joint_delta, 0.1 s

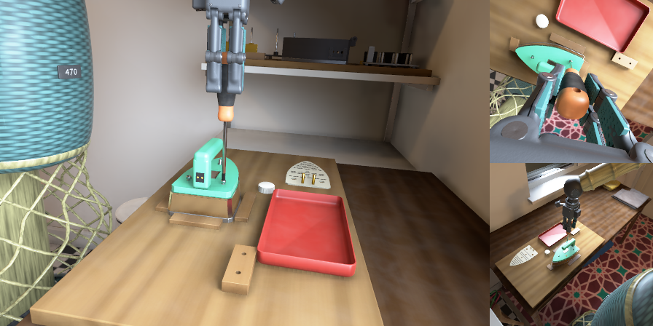R joints 143 31 43 120 -54 -61 45, 602 -105 239, 0 0 -100, 27 -96 0, 31. Torso joints 547. Camera 798 -593 280, -29 90 -31, 94 32 5

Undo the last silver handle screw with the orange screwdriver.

R460531546499463465251495 T501
